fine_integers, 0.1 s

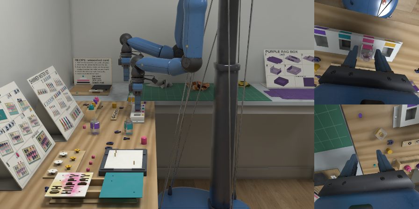R 411 -284 154, 0 0 -100, 0 100 0, 55. L 332 21 60, 0 0 -100, -1 100 0, 48. Base. Camera 250 1959 536, -1 -97 -23, -100 1 1
41058,-28408,15386,8,-31415,12,5475,33184,2121,6042,-129,31407,-18,4807,0,0,0

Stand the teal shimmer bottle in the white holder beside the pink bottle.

41065,-28406,15391,8,-31419,18,4482,33207,2113,6060,-127,31419,-22,4807,-4,-12,-2
